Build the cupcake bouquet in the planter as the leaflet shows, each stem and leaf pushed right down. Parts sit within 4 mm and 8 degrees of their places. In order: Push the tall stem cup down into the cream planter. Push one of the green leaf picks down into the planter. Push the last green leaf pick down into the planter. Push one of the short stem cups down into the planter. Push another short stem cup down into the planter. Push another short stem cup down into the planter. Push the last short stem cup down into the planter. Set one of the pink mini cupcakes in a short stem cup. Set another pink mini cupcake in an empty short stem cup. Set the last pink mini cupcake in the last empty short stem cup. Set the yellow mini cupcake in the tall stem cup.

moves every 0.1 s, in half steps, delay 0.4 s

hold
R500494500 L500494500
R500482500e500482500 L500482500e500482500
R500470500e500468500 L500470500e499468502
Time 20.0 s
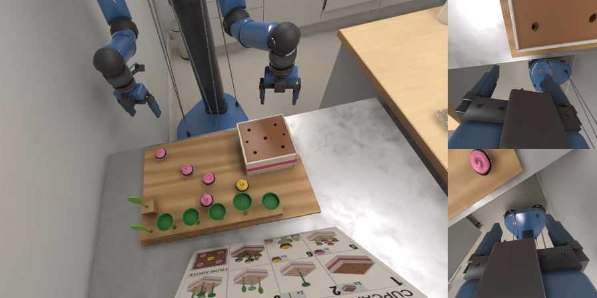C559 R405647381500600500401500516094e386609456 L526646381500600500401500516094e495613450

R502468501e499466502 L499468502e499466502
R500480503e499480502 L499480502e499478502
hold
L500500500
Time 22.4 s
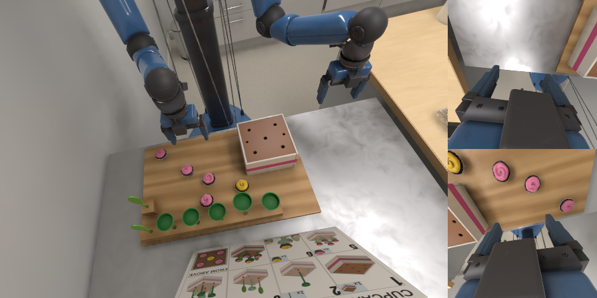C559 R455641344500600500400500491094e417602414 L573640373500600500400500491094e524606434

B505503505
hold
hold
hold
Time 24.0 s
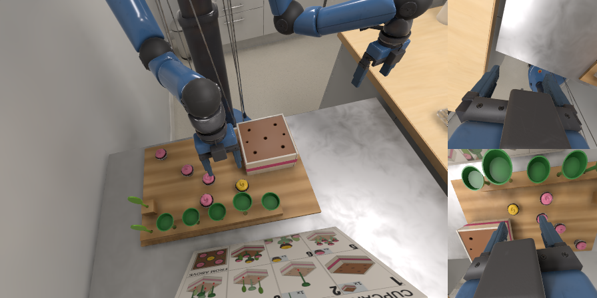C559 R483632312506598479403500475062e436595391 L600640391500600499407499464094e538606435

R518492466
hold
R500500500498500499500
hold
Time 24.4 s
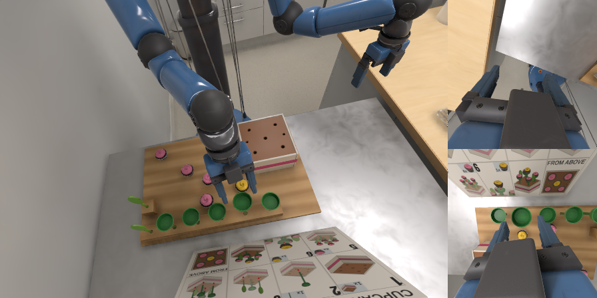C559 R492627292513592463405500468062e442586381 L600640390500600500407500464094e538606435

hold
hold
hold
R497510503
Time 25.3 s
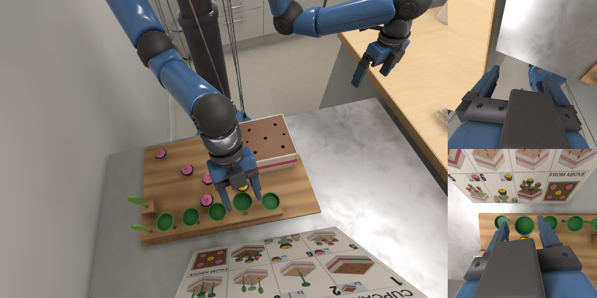C559 R494627289514591460405500467062e443584380 L600640390500600500407500464094e538606435

R500508500
hold
hold
hold
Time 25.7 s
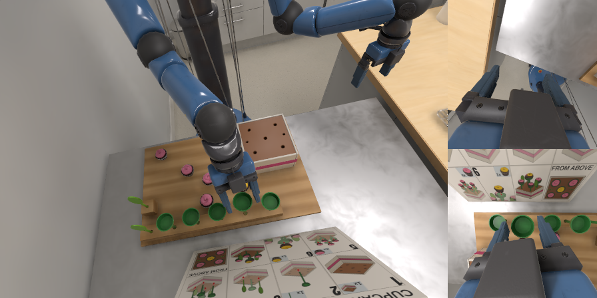C559 R493633289514591460405500467062e442585380 L600640390500600500407500464094e538606435

hold
hold
hold
R502496501
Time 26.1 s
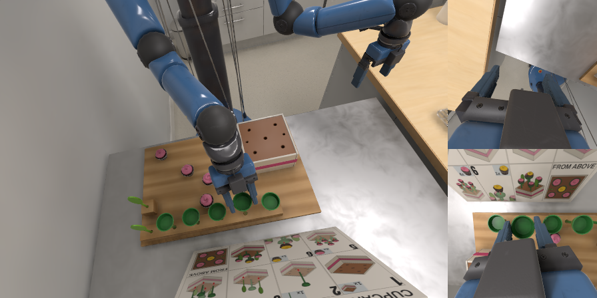C559 R493635289514591460405500467047e442585380 L600640390500600500407500464094e538606435

R500484503
R499468502
R500450500
R502436504
R509436523
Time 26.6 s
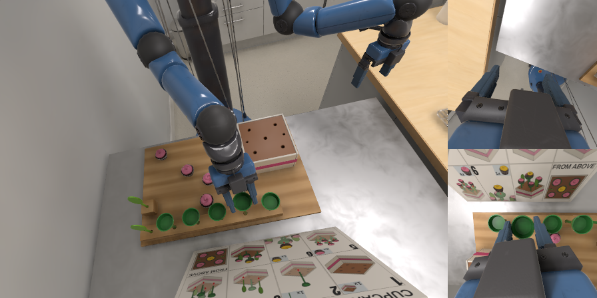C559 R493634290514591460405500467046e442585380 L600640390500600500407500464094e538606435

R518442544
R527450567
R533456585
R534466597
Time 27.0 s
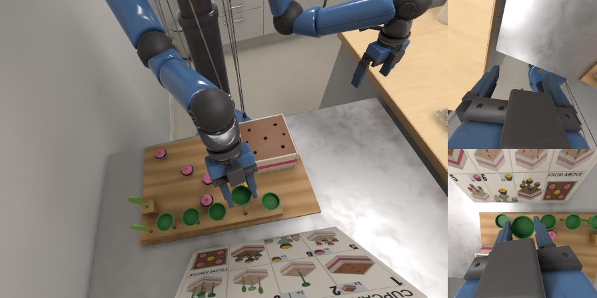C559 R493622290514591460405500467046e443584380 L600640390500600500407500464094e538606435

R534474599
R535482601
R534490602
R534500602
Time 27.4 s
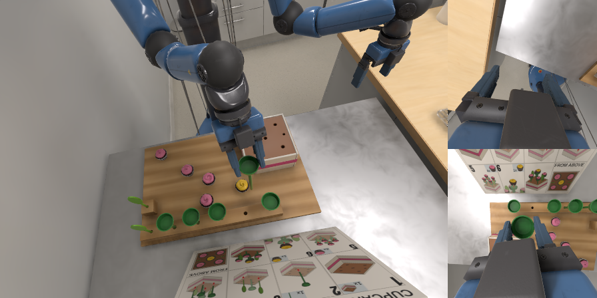C559 R500612306514591460406500467046e445588386 L600640390500600500407500464094e538606435

R532506598
R528510584
R522512563
R512508536
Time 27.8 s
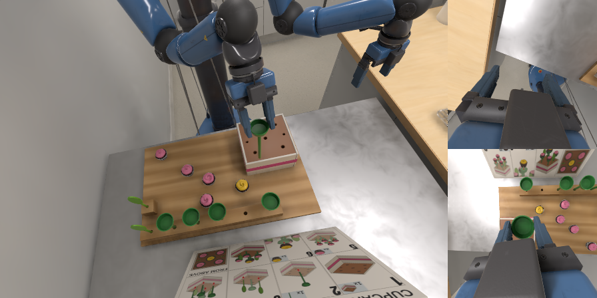C559 R507608328514591460406500467046e447594398 L600640390500600500407500464094e538606435

hold
hold
hold
R499506502
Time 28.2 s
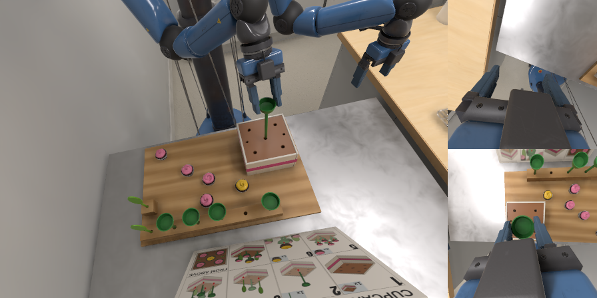C559 R513610345514591460406500467046e448597407 L600640390500600500407500464094e538606435

R497514503
R497520503
R497526500
R498540499
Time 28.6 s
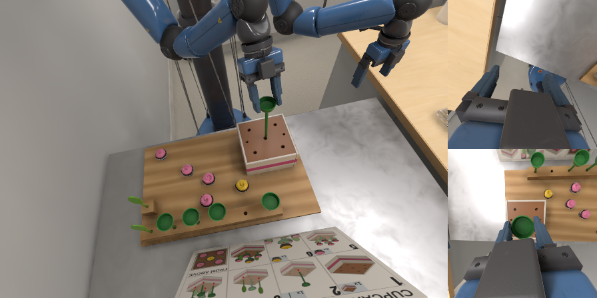C559 R513611345514591460405500467046e448598408 L600640390500600500407500464094e538606435

R500552500
R500548500
R500534500
R500514500
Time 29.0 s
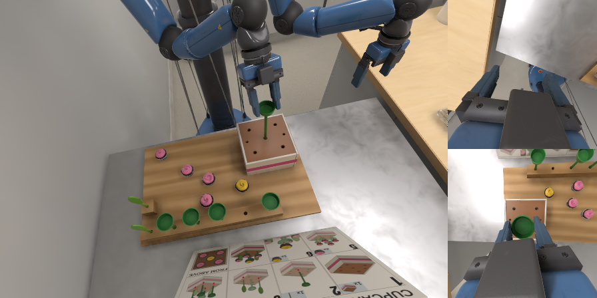C559 R512616346514591460405500467046e446599409 L600640390500600500407500464094e538606435

R499504502
hold
hold
R500502500500500500509
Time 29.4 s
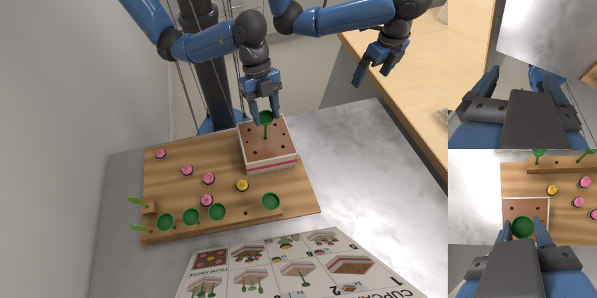C559 R512625345514591460405500467047e443601411 L600640390500600500407500464094e538606435

hold
hold
hold
R500496500
R500476500
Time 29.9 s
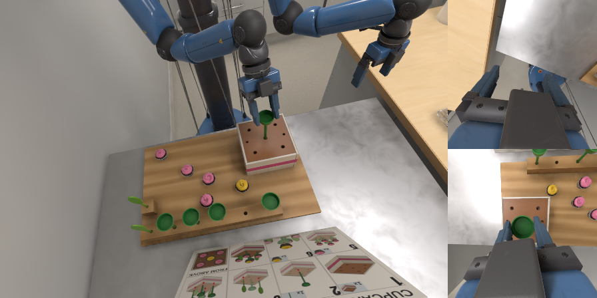C559 R512625346514590460405500467046e443601411 L600640390500600500407500464094e538606435

R496456499
R481458492
R461472481497502500500
R436486467493504499500
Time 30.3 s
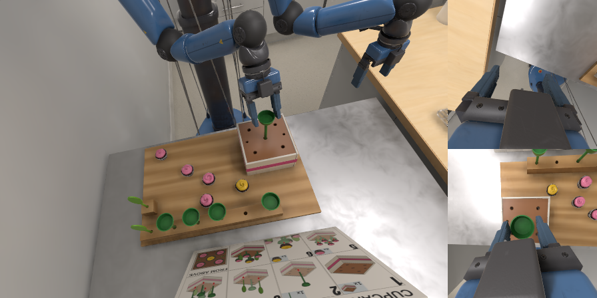C559 R512625346514591460405500467055e443601411 L600640390500600500407500464094e538606435

R416496457493504499488
R407502455493506499500
R407506455491506498500
R407510455491504498500
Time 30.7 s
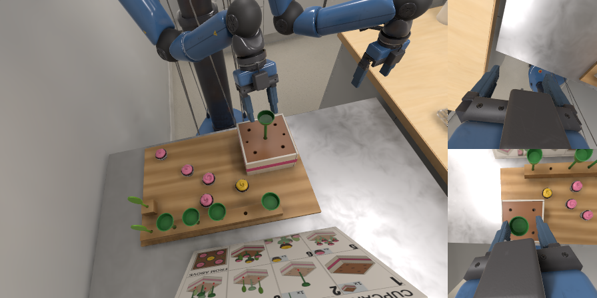C559 R508617343514590459405500468055e443601409 L600640390500600500407500464094e538606435

R407512458493504499500
R407512458493506499500
R408512457491506498500
R408512457491504498500
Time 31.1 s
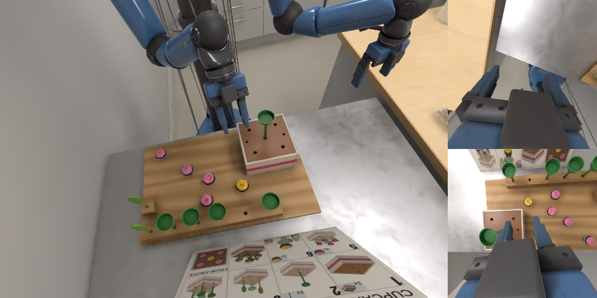C559 R489617334514587453404500471043e432605411 L600640390500600500407500464094e538606435

R406512457493504499500
R406508457493506499500
R407504455491506498500
R407502455491504498500
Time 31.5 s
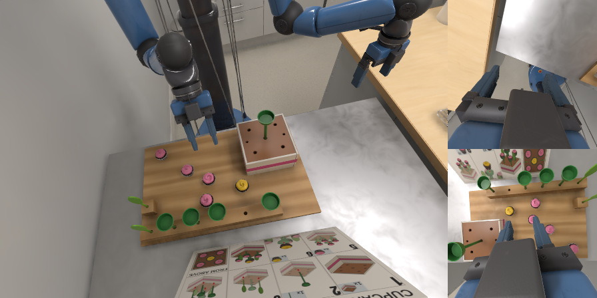C559 R468620324513584448403500475043e422608414 L600640390500600500407500464094e538606435

R408502454493504499500
R409502452493506499500
R411506451493506499500
R418520452493504499500
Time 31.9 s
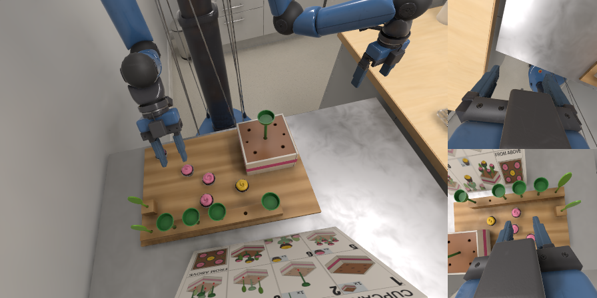C559 R448622314513581443402500478043e415609415 L600640390500600500407500464094e538606435

R428538458493504499500
R449548470493504499500
R472548484493504499500
R490530494
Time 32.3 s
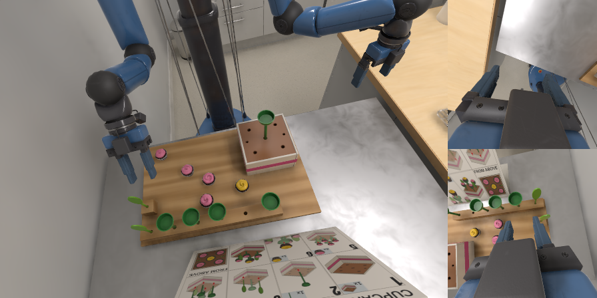C559 R427623304512578438402500481043e411608413 L600640390500600500407500464094e538606435

R497510500
hold
hold
R500516500509500502500
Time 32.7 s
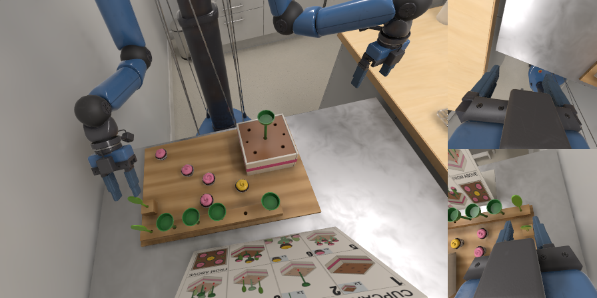C559 R416632297511574434401500484043e409608413 L600640390500600500407500464094e538606435

R499534502519500503500
R499540502520500504500
R499542502516500503500
R500534500509500502500
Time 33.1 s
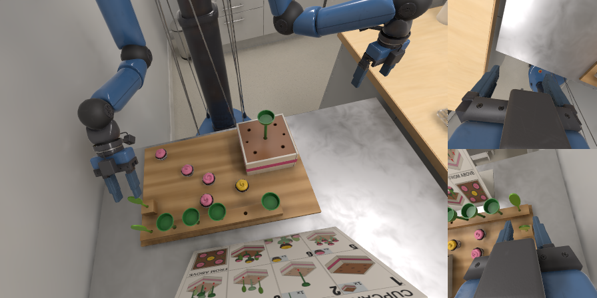C559 R415634297511574434401500484043e408609413 L600640390500600500407500464094e538606435

R500524500503500500483
R500512503
hold
hold
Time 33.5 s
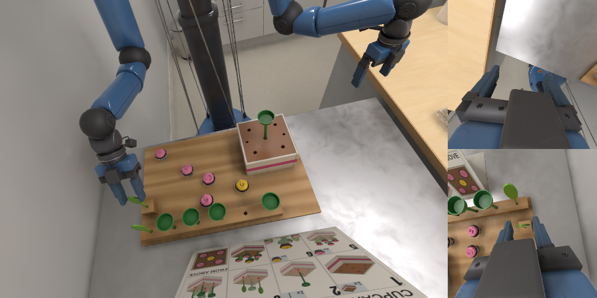C559 R415642297509582444401500484043e409607409 L600640390500600500407500464094e538606435

hold
hold
hold
hold
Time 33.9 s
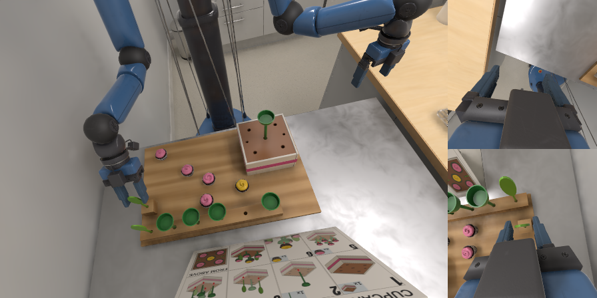C559 R415645297509583445401500484043e409607408 L600640390500600500407500464094e538606435

R499496502
R499484502
R500468500
R500450500
R504440501
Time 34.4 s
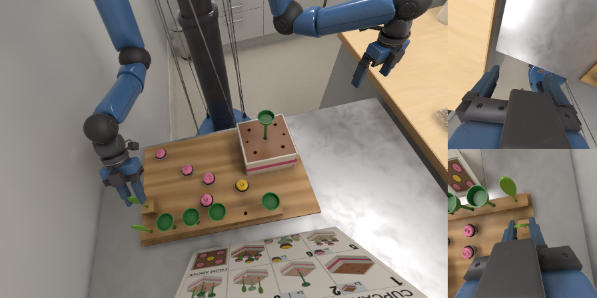C559 R415645297509583445401500484028e409607409 L600640390500600500407500464094e538606435

R521452510
R544468519
R571480531
R591484538
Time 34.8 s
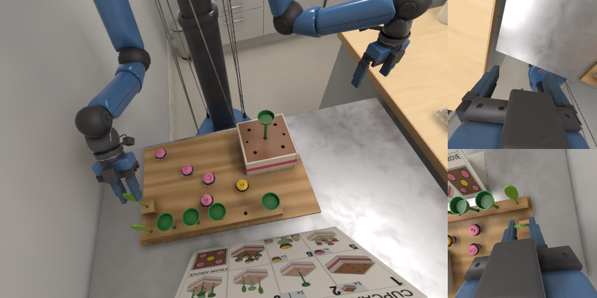C559 R415637297509583445401500484028e409607408 L600640390500600500407500464094e538606435

R603484540
R604484538
R604486535
R602486534
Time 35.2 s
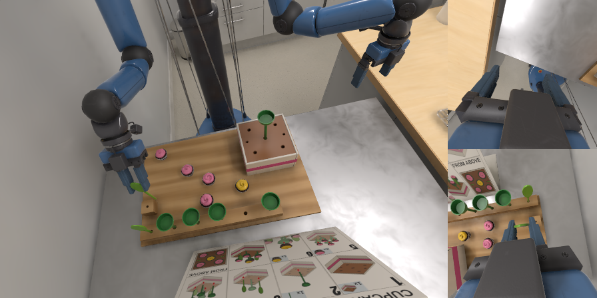C559 R427630302509583445401500484028e411607409 L600640390500600500407500464094e538606435

R603482532
R603480532
R603480532
R602480531
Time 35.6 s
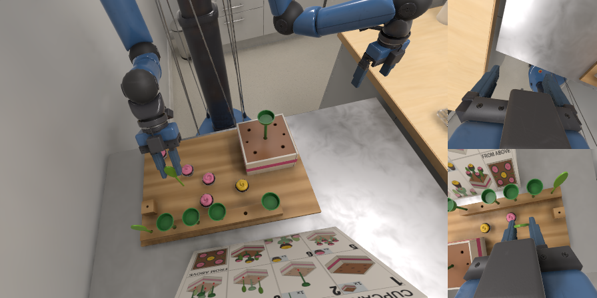C559 R450627310508583445401500484028e417608412 L600640390500600500407500464094e538606435

R602478531
R603476532
R602476534
R599474534
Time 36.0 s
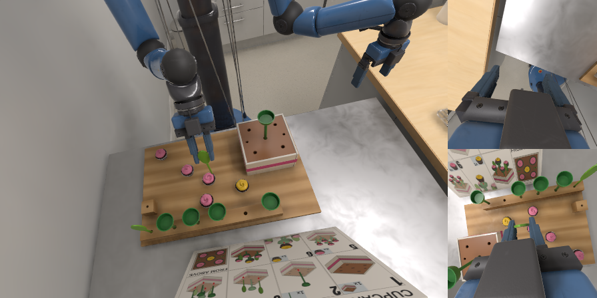C559 R473623318509583445401500484028e424606410 L600640390500600500407500464094e538606435

R598472539
R597472543
R594472550
R587478558
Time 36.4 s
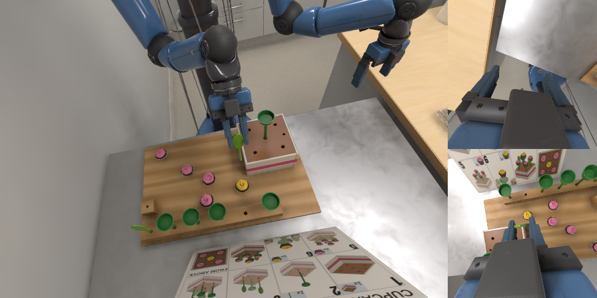C559 R495618325508583445401500484028e436603408 L600640390500600500407500464094e538606435

R568502562
R548526564
R531546550
R521550528
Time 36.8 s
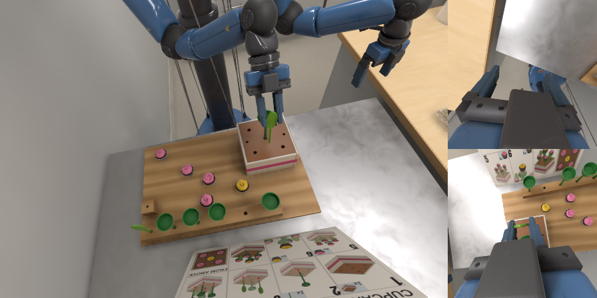C559 R516612335509583445401500484028e449597407 L600640390500600500407500464094e538606435

R511534512
hold
hold
hold
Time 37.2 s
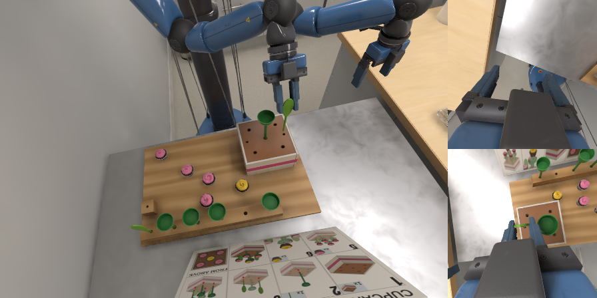C559 R527619347508583445401500484028e454596412 L600640390500600500407500464094e538606435

hold
hold
R499498502
hold
hold
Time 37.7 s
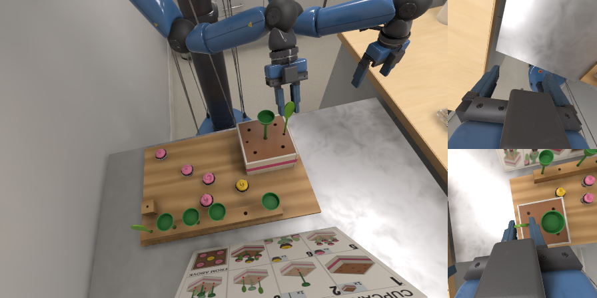C559 R528621348509583445401500484028e453596413 L600640390500600500407500464094e538606435

R497506500
R497514500
R497520500
R499526502
R500540500
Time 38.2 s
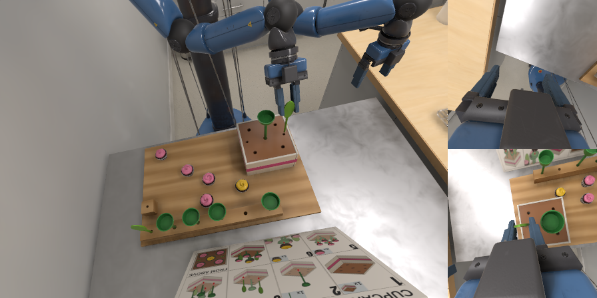C559 R527621348509583445401500484028e453596413 L600640390500600500407500464094e538606435

R500550500
R500546500
R500532500
R499516502
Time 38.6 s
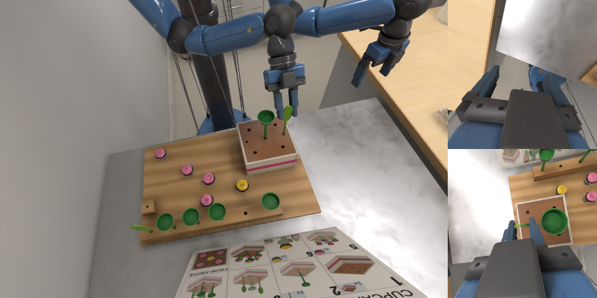C559 R527627348509583445401500484028e452597414 L600640390500600500407500464094e538606435

hold
hold
hold
R500502500500500500508
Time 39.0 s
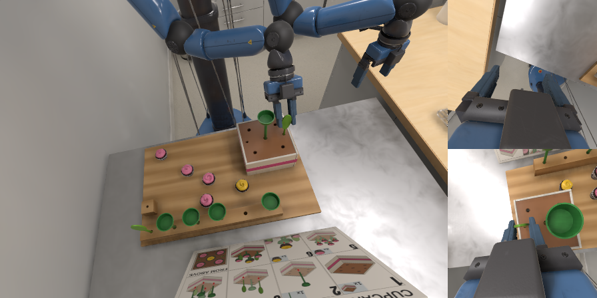C559 R527635348509583445401500484029e451598414 L600640390500600500407500464094e538606435

hold
hold
hold
R498496499
R498474499
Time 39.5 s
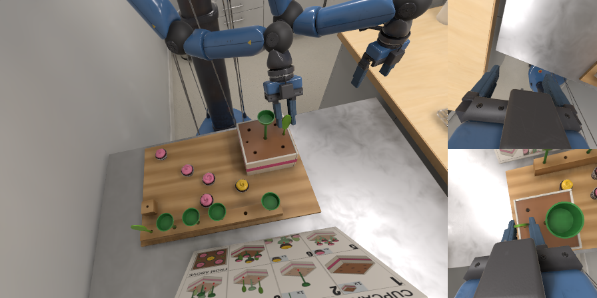C559 R527635348509583444401500484028e450598414 L600640390500600500407500464094e538606435

R500452497
R507436482
R508434462497500500507
R489448441
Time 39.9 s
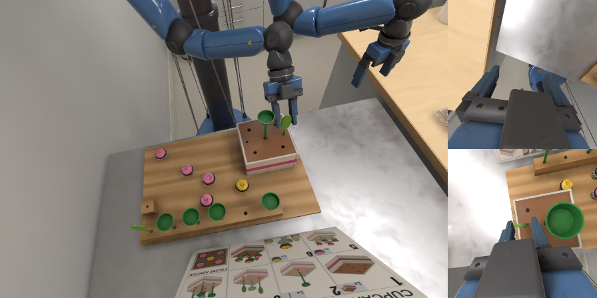C559 R527635348509583445401500484036e450598414 L600640390500600500407500464094e538606435

R466470429
R439488430497500500500
R420500437496500499500
R409508449
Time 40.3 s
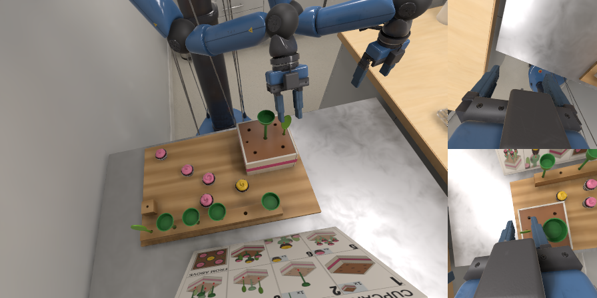C559 R528622342509582444401500484036e454595411 L600640390500600500407500464094e538606435

R405508454496500499500
R406508457
R406508460497502500500
R406508460497502500500
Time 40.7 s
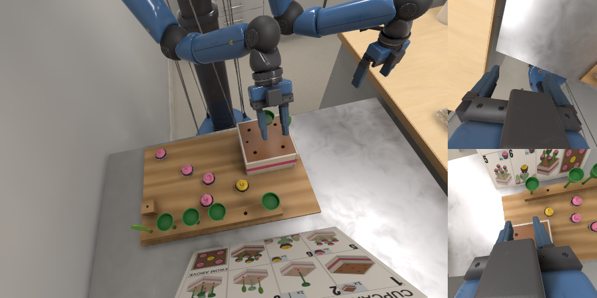C559 R514620327509581443401500484043e448597406 L600640390500600500407500464094e538606435

R404508461496500499500
R404506461496500499500
R403504460
R404502458497500500500
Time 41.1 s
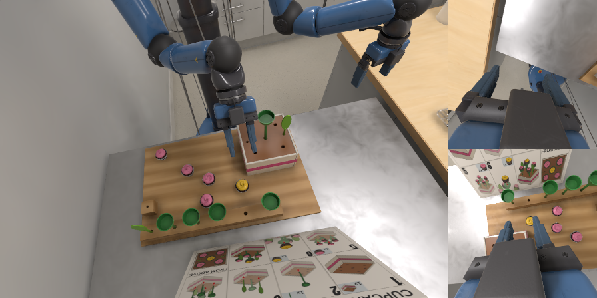C559 R493622318510580441401500484043e436602407 L600640390500600500407500464094e538606435

R406500457496500502500
R407498455496500502500
R407498453497502500500
R409498449497502500500
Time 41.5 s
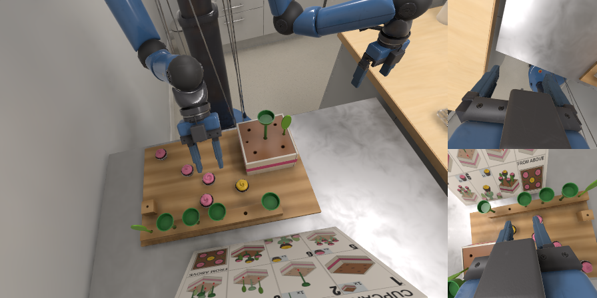C559 R471623309510578439401501484043e426605408 L600640390500600500407500464094e538606435

R410498448496500499500
R413500445
R417504440497500500500
R422518437
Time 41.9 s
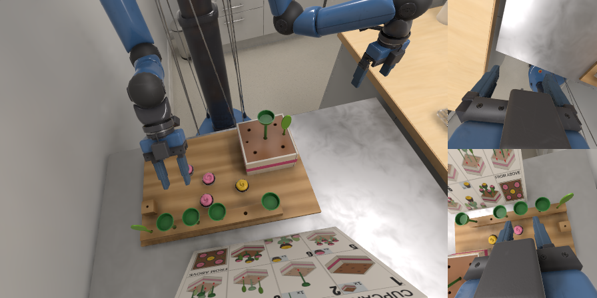C559 R451623299510577437401500484043e420606406 L600640390500600500407500464094e538606435

R431534442497502500500
R450544457
R469546474497500500500
R486530491
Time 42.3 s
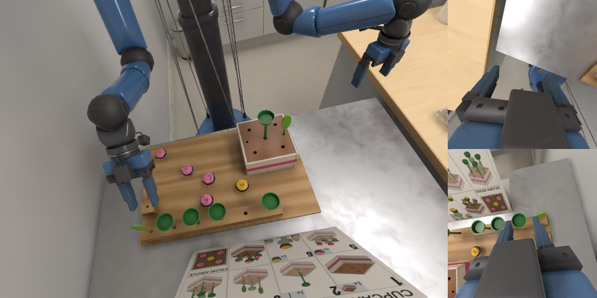C559 R432624286511576435401500484043e414604400 L600640390500600500407500464094e538606435

R497508500
hold
hold
hold
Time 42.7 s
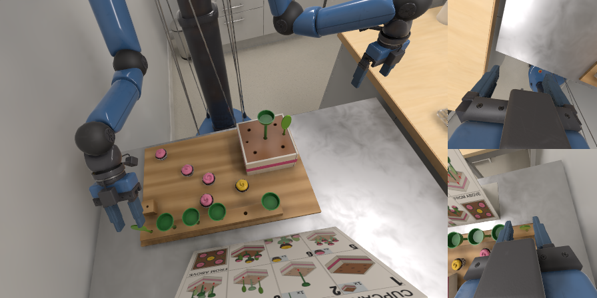C559 R422633277511575434401500484043e411602395 L600640390500600500407500464094e538606435

hold
hold
R501500498
hold
R502500501
